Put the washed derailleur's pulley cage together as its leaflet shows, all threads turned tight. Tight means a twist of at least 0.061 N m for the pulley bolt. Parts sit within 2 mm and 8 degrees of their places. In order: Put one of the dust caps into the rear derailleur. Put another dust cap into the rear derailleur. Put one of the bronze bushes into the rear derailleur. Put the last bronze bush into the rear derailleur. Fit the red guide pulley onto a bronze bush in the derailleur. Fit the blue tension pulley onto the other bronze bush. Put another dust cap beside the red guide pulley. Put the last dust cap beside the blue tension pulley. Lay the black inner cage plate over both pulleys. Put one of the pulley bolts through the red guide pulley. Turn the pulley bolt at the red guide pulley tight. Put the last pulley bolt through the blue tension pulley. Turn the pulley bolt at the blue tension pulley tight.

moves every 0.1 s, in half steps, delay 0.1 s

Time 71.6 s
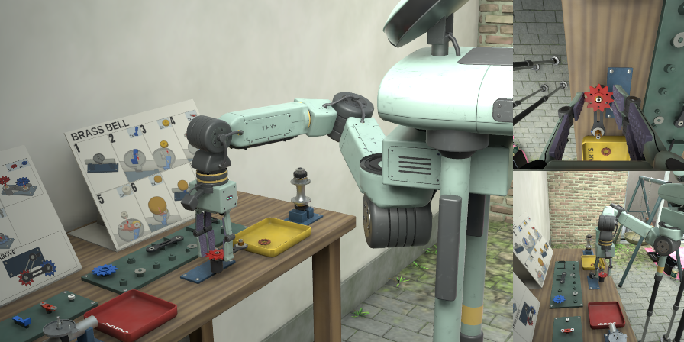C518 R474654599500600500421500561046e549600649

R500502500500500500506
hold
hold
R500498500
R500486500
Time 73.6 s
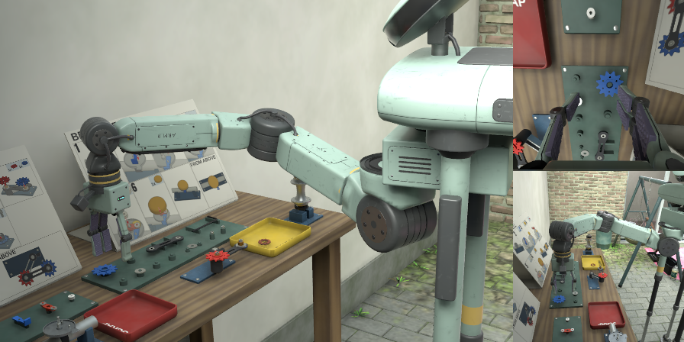C518 R416654604501600500421501561062e502603629

R476522504
R493512501
R500504500
hold
hold
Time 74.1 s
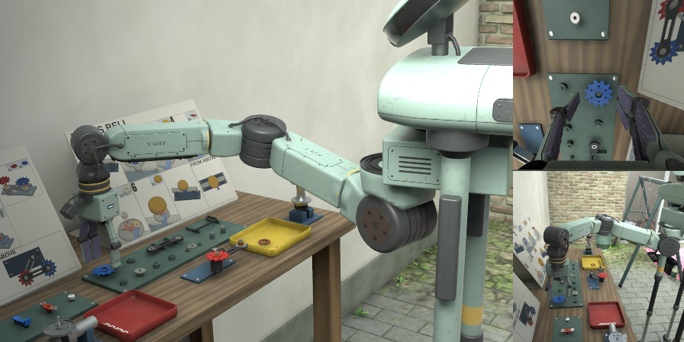C518 R413657604500600500421500561062e500605628

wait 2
R500508500
R498516499
R499520502
R500518500
R500516500
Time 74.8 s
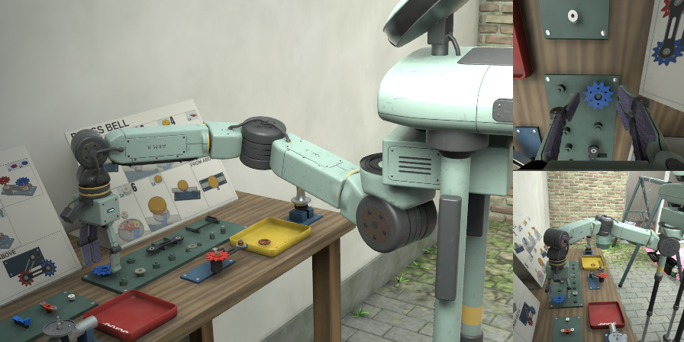C518 R413660604500600500421500561062e500606628

R500512500
hold
R500502500
R500500500500500500483
hold
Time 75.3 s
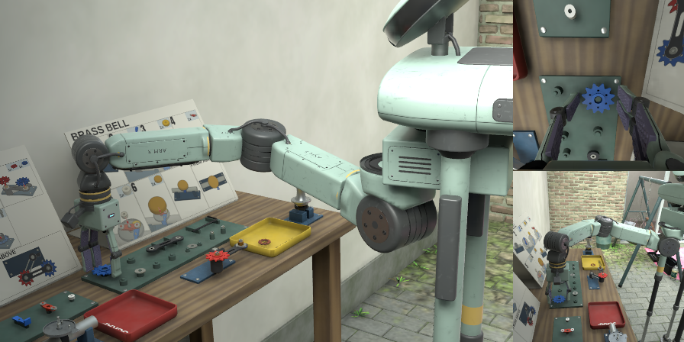C518 R413662604500600500421500561062e500607628

hold
hold
hold
hold
R500500500500500500493
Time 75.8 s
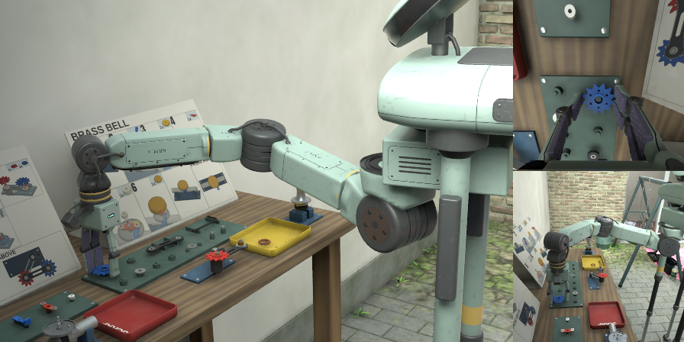C518 R413662604500600500421500561050e500607628

R500500500500500500504
hold
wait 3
R500488500
R502476501
R511458501
